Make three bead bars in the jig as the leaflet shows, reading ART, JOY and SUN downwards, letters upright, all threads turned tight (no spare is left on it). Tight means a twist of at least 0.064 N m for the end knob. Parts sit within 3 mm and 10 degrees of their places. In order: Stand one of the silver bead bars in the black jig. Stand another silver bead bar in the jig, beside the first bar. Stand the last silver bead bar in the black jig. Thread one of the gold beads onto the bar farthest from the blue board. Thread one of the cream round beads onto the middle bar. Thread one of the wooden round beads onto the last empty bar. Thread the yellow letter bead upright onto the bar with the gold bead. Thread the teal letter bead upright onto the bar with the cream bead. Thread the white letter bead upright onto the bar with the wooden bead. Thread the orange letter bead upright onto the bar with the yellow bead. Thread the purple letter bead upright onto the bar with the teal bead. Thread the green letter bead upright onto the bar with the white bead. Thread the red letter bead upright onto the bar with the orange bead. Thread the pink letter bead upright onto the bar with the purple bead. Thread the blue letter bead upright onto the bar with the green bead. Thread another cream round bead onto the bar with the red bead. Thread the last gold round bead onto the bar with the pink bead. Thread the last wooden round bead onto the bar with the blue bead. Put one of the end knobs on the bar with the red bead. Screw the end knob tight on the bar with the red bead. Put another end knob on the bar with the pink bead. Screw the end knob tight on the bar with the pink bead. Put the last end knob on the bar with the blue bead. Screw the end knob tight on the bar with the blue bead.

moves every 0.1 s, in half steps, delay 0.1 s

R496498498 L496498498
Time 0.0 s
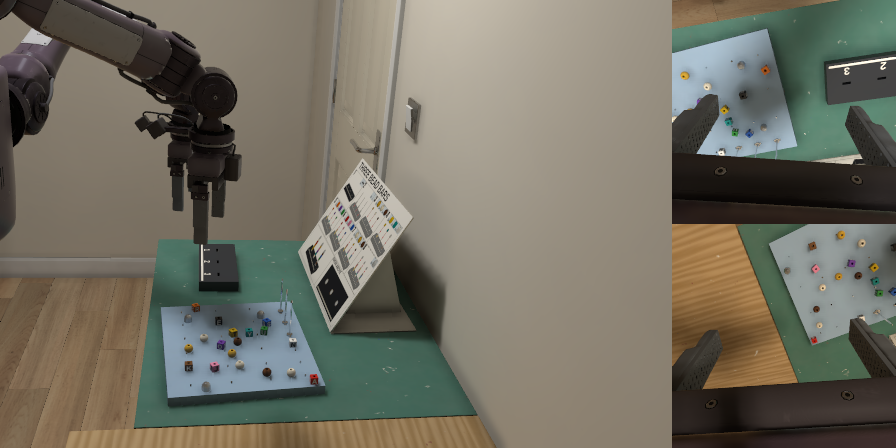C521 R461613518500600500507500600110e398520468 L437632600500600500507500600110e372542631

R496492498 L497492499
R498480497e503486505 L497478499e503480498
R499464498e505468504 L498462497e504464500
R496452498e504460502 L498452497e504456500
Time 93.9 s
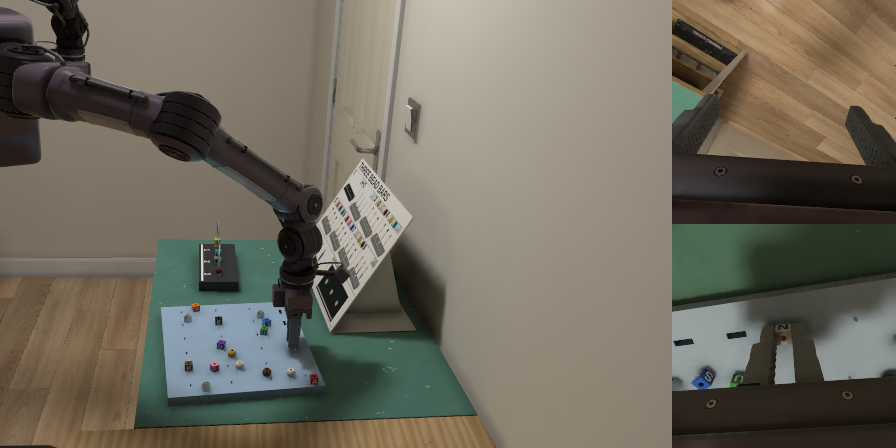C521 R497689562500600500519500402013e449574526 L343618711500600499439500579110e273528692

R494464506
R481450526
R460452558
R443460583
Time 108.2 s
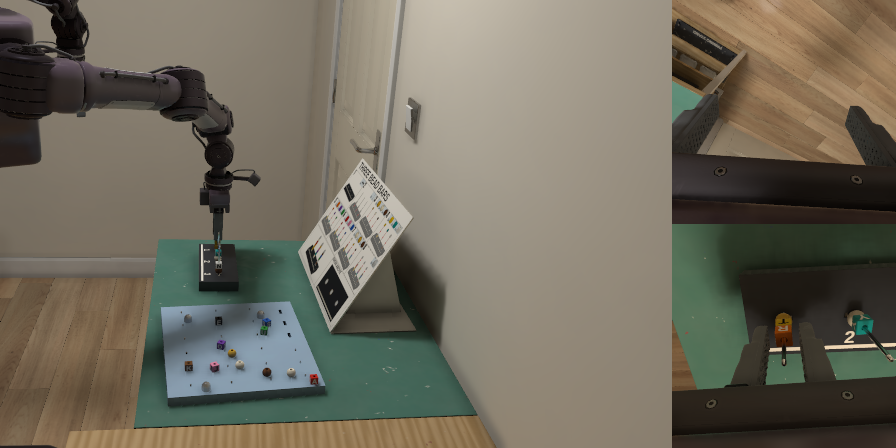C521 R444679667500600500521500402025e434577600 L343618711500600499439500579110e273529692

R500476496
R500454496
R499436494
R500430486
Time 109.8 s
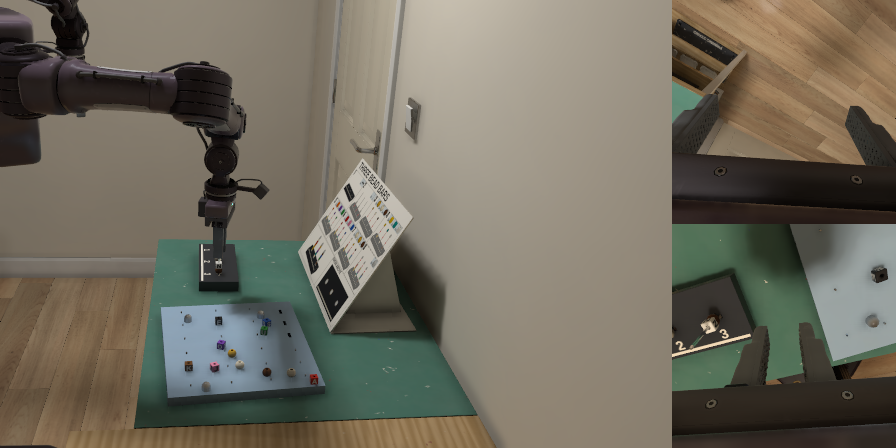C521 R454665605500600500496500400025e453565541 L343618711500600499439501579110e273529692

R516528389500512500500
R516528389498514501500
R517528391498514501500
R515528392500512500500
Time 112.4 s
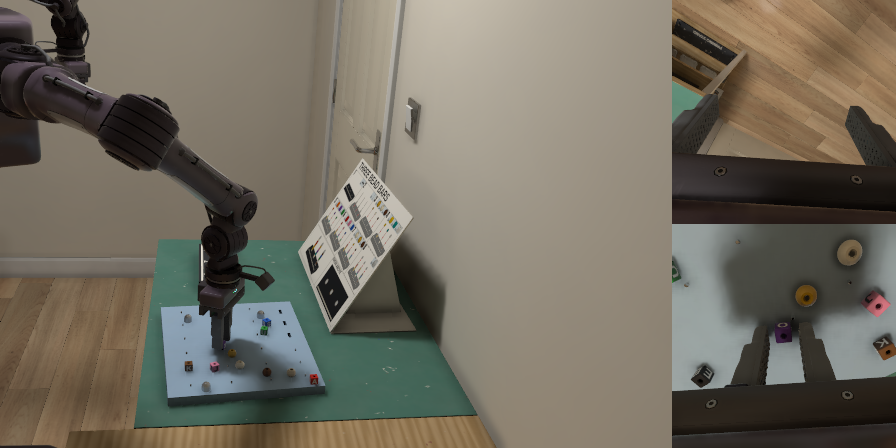C521 R463688555500600500474500404025e437572503 L343618711500600499439500579110e273528692

R497500499
R497498499
hold
R499498498500500500475
hold
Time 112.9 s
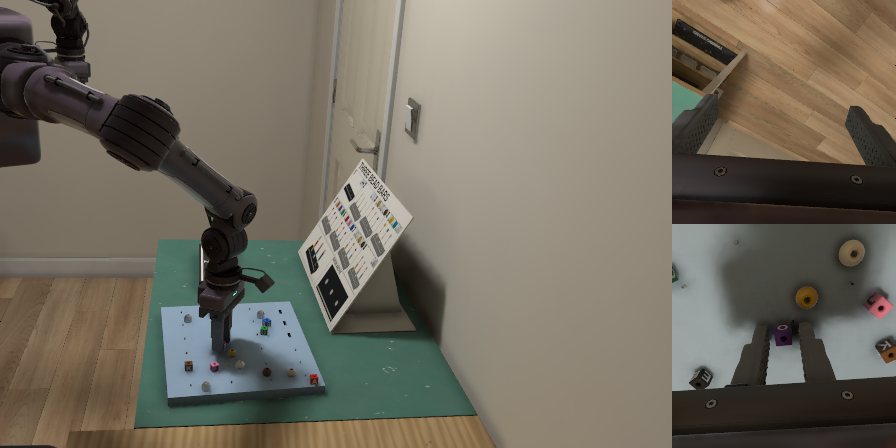C521 R463689555500600500474500404025e437572504 L343618711500600499439500579110e273528692

hold
hold
hold
hold
R498496501
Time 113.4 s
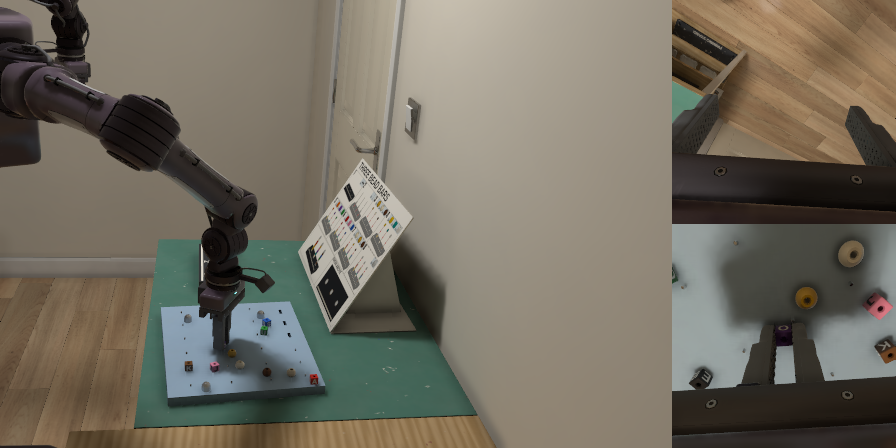C521 R463689555500600500474500404013e437572503 L343618711500600499439500579110e273528692

R498476504
R495456515502498499500
R489450547500492500500
R486452579500488500500
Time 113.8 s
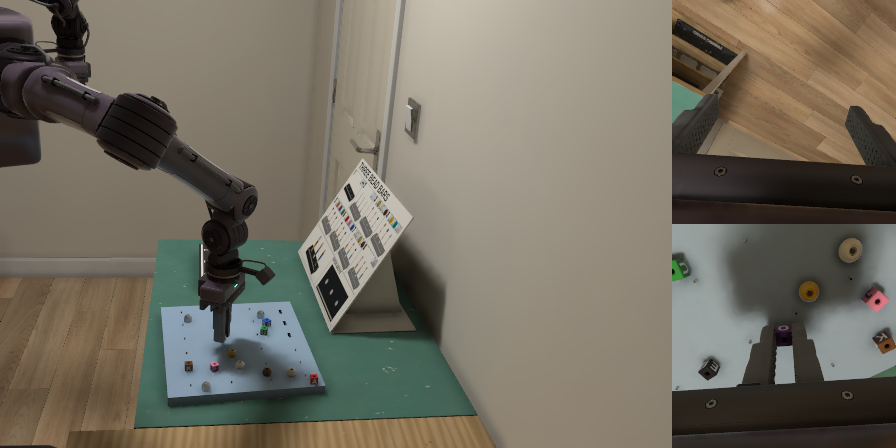C521 R463684557500600500474500403013e436571502 L343618711500600499439500579110e273528692

R483460602498486501500
R482466615500484500500e554492587
R480468616500484500500
R480466611500484500500
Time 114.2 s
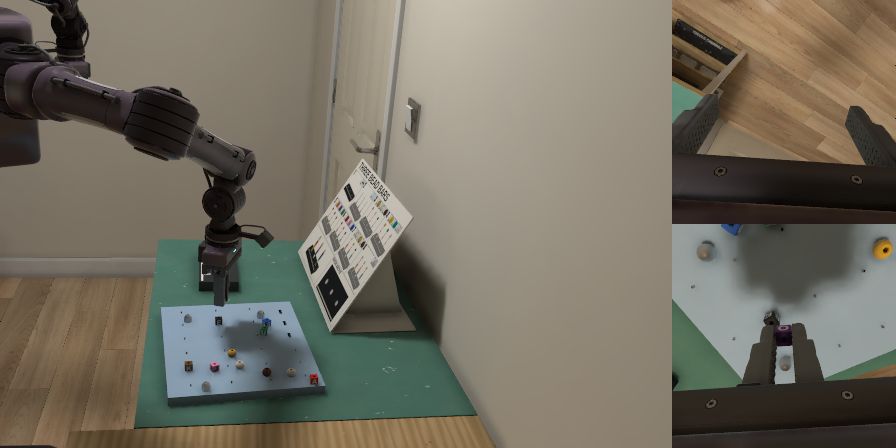C521 R459675578500600500485500401013e445570515 L343618711500600500439500579110e274528692

R480464611500482500500
R481464613500482500500
R481466613500482500500
R481466613502482499500e512486606
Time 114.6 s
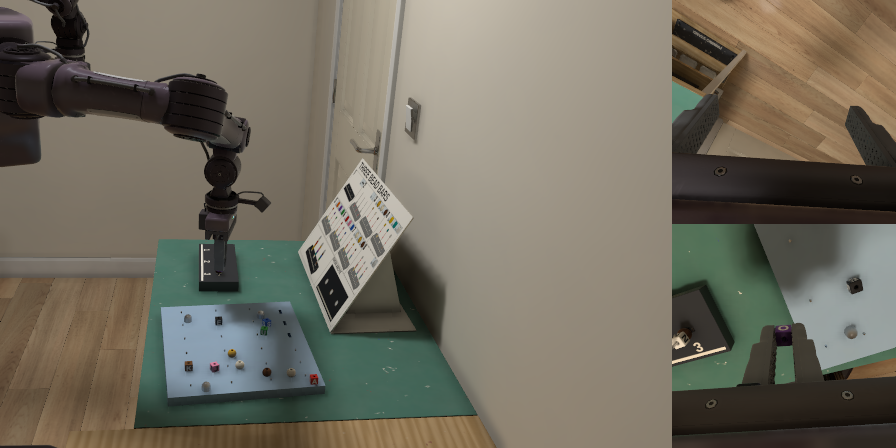C521 R455667603500600500498500400013e452568536 L343618711500600500439500579110e273528692

R481468613502484499500e501476615
R481470613500484500500e494468615
R482474608501484502500e483476612
R485480597502486499500
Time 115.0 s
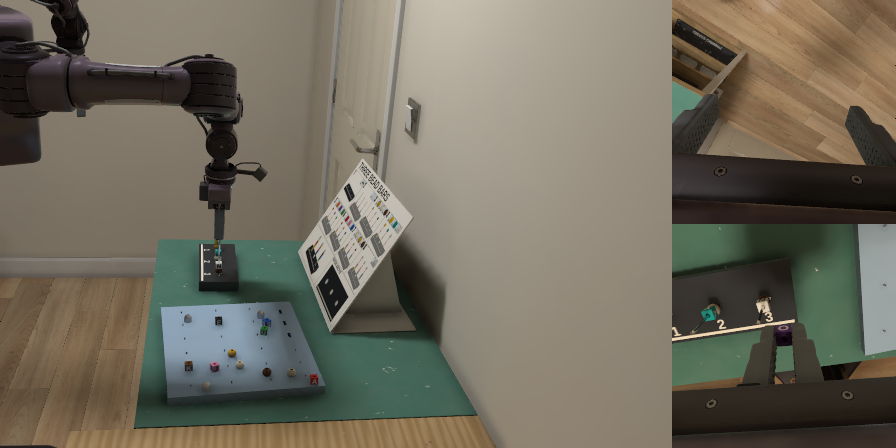C521 R450661629500600500511500401013e452563561 L343618711500600499439500579110e273528692

R488494578502488499500
R491508557502492499500
R496518531502496499500
R497520511
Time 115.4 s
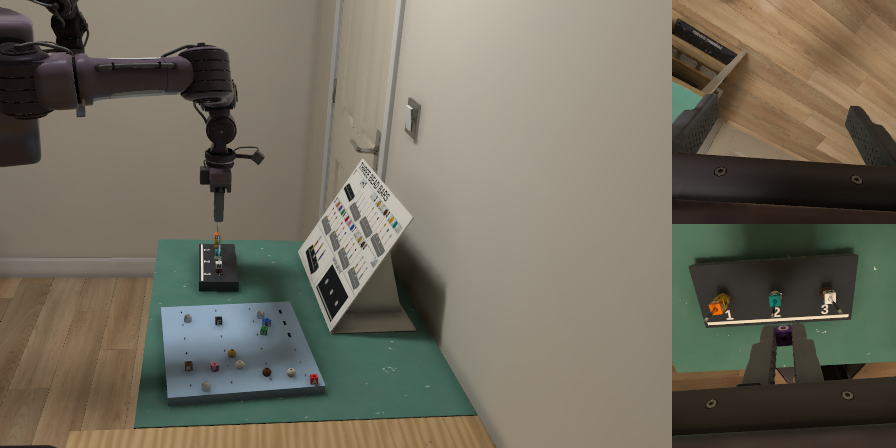C521 R447659648500600500520500402013e448563579 L343618712500600499439500579110e273529692

R498512501
hold
R500500496
hold
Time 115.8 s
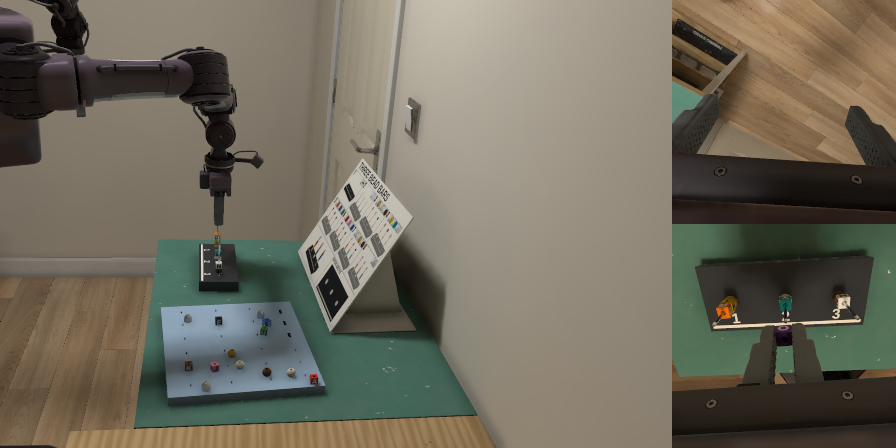C521 R447662650501600500521500402013e447565581 L343618711500600499439500579110e273529692

hold
hold
R500498496
R501498494
hold
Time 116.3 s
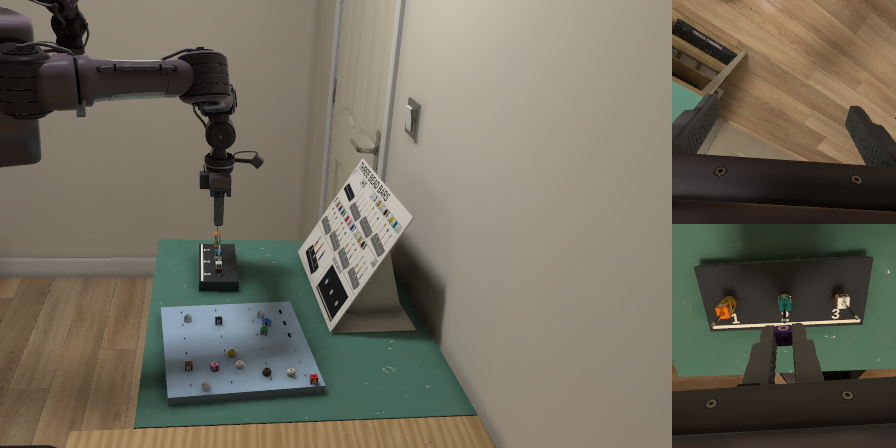C521 R447662649501600500521500402013e447565580 L343618711500600499439500579110e273529692

hold
hold
R498514497500498500500
R501526497
R501528497
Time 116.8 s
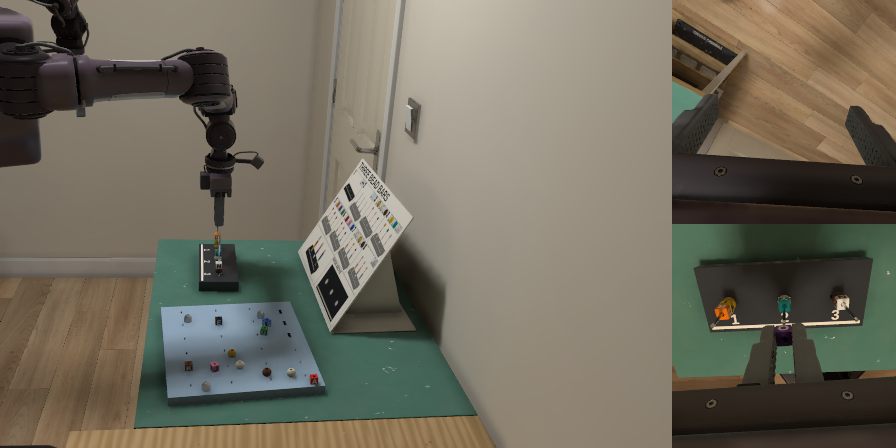C521 R447664649500600500521500402013e447565581 L343618711500600499439500579110e273529692

R499524498
R498536497
R498550497
R498548497
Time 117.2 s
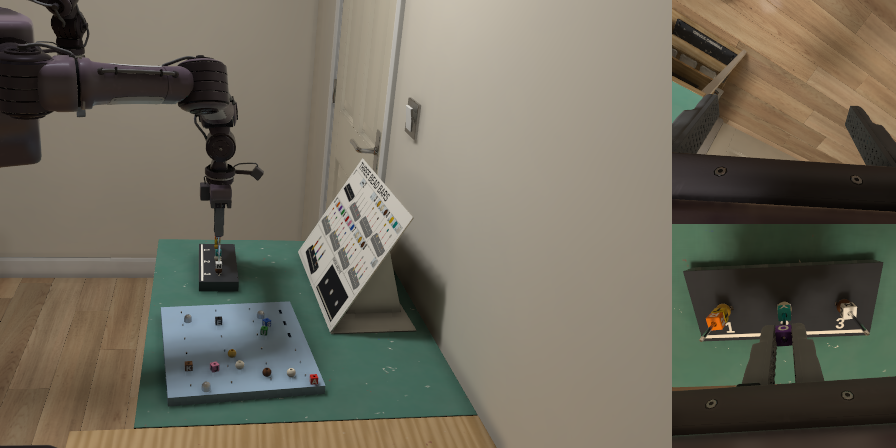C521 R447671649500600500521500402013e446569582 L343618711500600499439500579110e273529692

R501534497
R501516497
hold
hold
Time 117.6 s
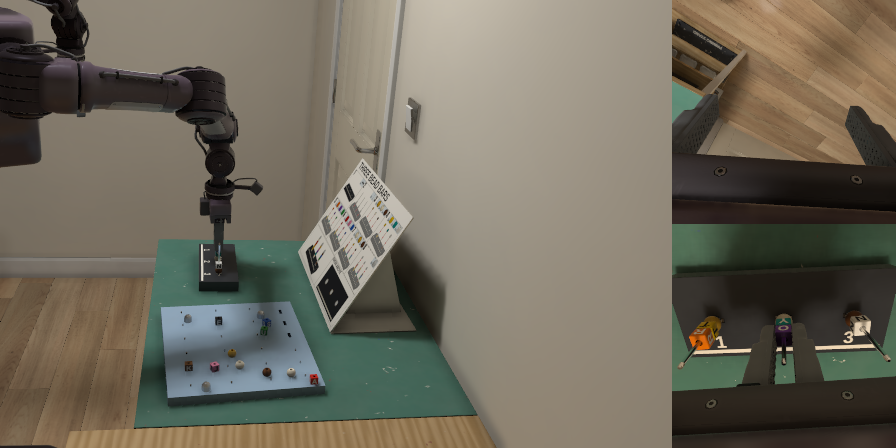C521 R447679649500600500521500402013e445574583 L343618711500600499439500579110e273529692

hold
R498500497498500501512
hold
hold
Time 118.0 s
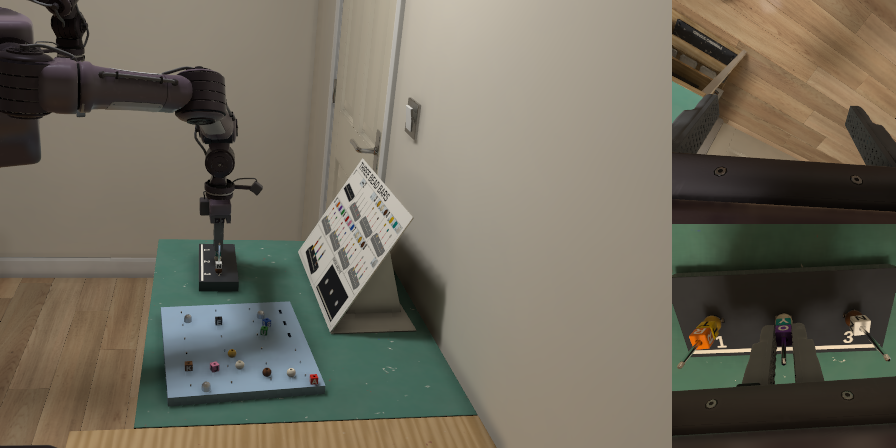C521 R447679649500600500521500402013e445574584 L343618711500600499439500579110e273529692

hold
R501496497
R501476497
R501454497
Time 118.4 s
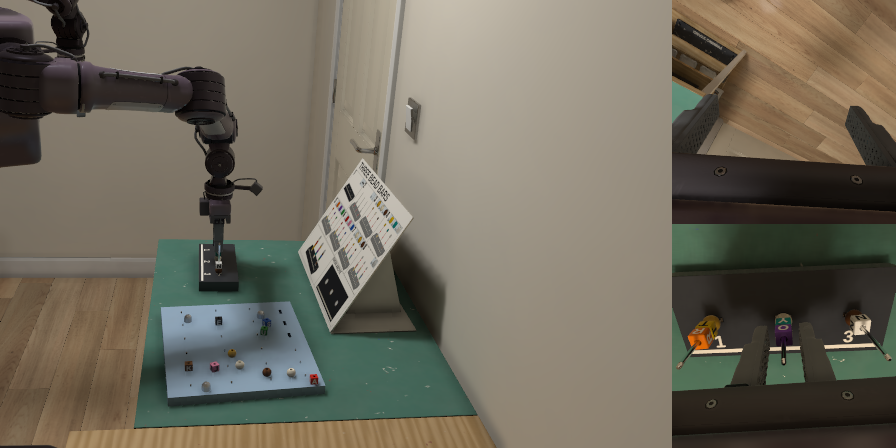C521 R447679649500600499521499402025e445574584 L343618711500600499439500579110e273529692

R500434496503498501500
R504428488501496502500
R518442465500486500500e512460469
R533464439500474500500e518466449
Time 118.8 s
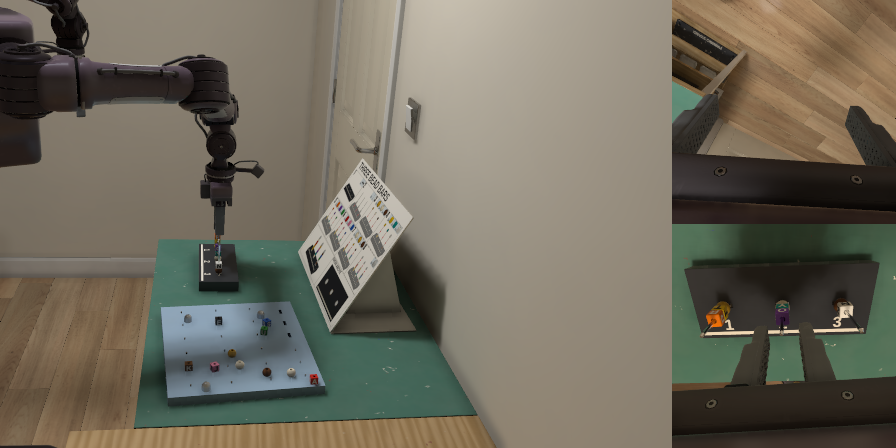C521 R448666648500600500523500403025e447567580 L343618711500600499439500579110e273529692

R541488415500466500500e520478431
R547506402500460500500e518484423
R547516398500456500500e513488423
R544520397500454500500
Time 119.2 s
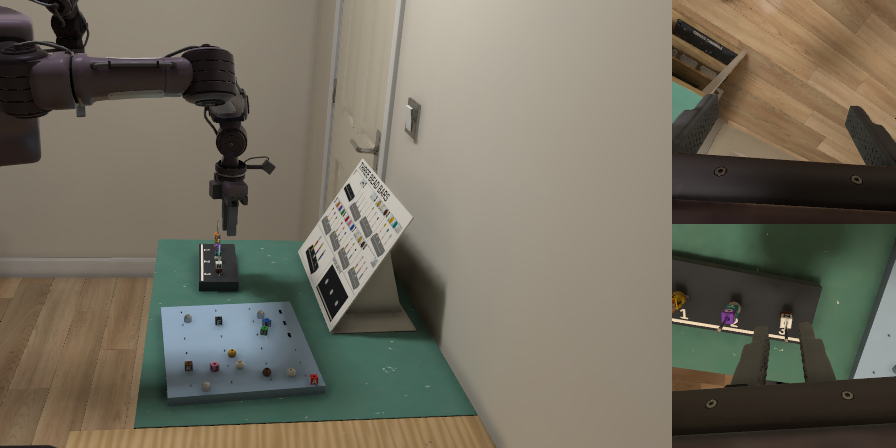C521 R457662632500600500546500411025e452561564 L343618711500600499439501579110e273528692

R542526396500454500500
R542528396500456500500
R540528397500456500500e496516425
R538528399500454500500e492526423
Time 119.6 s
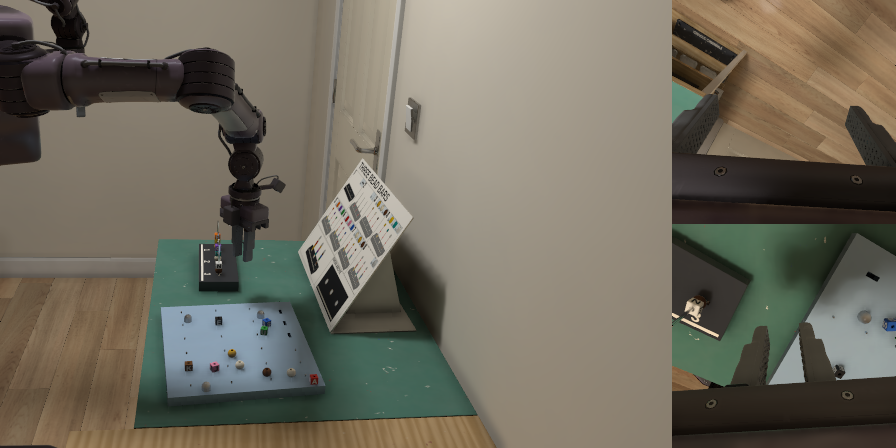C521 R467668609500600500574500432025e453560547 L343618711500600499439501579110e273528692

R536528395500454500500e488524427
R538528399500456500500e485522431
R535528405500458500500e484524444
R531526417499462498500e485520457
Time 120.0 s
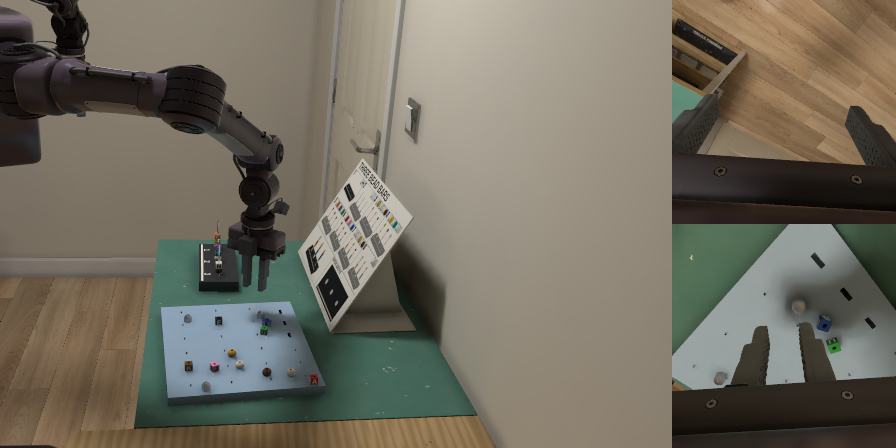C521 R476675587500600501592500461025e450565529 L343618711500600499439500579110e273528692

R524530436499472498500e491520475
R515534456500480500500e495520489
R509528476
R502520492500496500500
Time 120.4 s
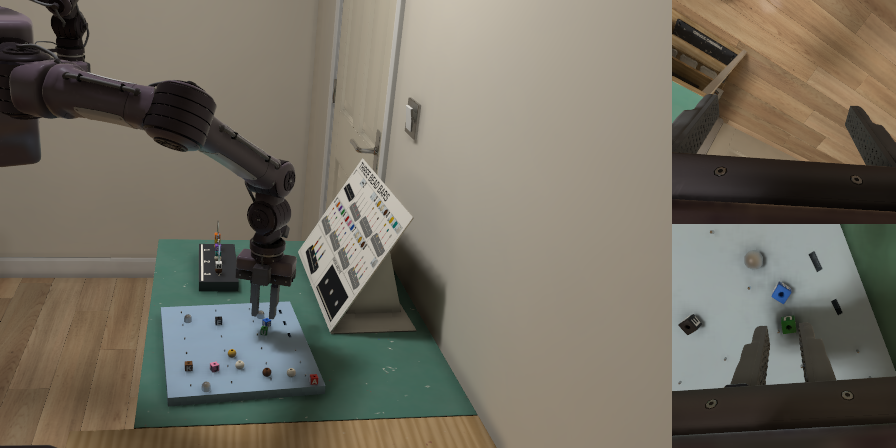C521 R482682572500600500599500483025e448570521 L343618711500600499439500579110e273528692

R499510498
hold
hold
hold
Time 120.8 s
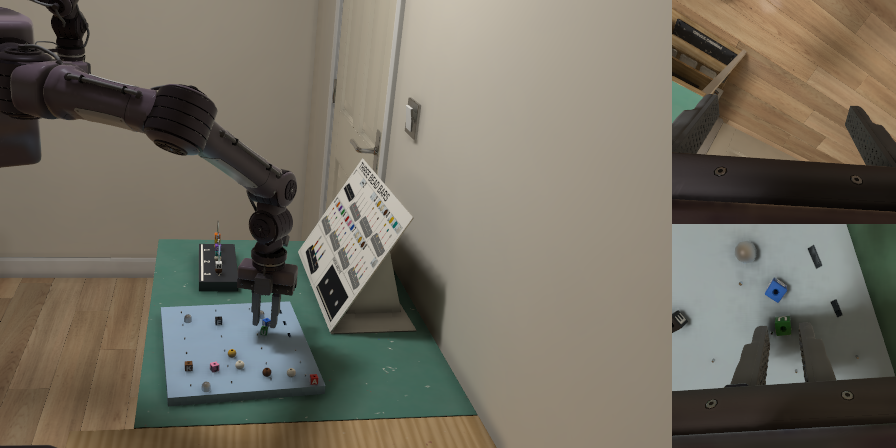C521 R482685571500600500599500485025e448571522 L343618711500600499439500579110e273529692

hold
R497498499
R497498502
hold
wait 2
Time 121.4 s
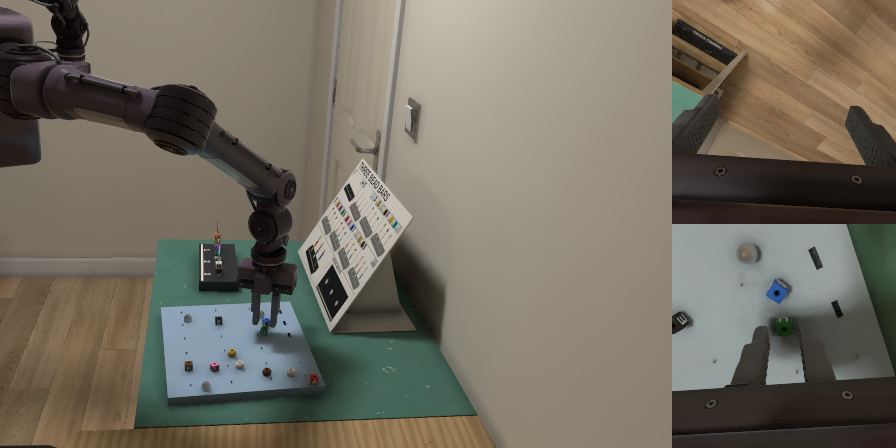C521 R482685572500600500599500485025e448571522 L343618711500600499439500579110e273529692

R499508498500498500500
R499518498
R499520498500498500500
R497516499
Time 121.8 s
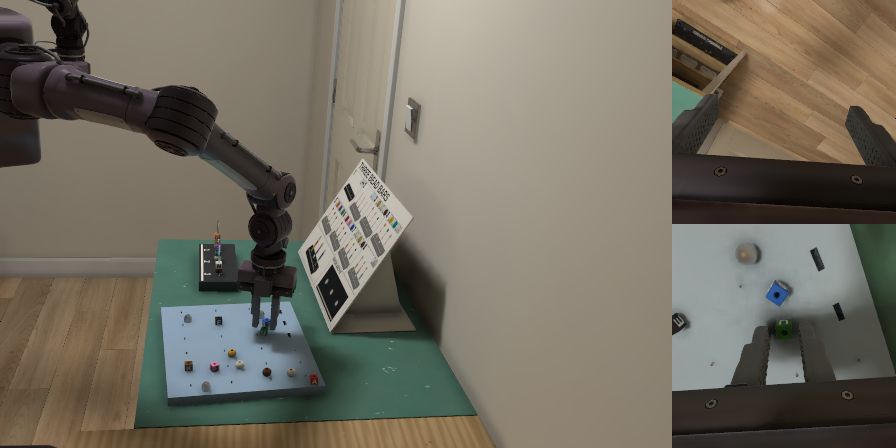C521 R482687572500600500599500486025e448572523 L343618711500600499439500579110e273529692

hold
R499500498
hold
hold
R499498498500500500475
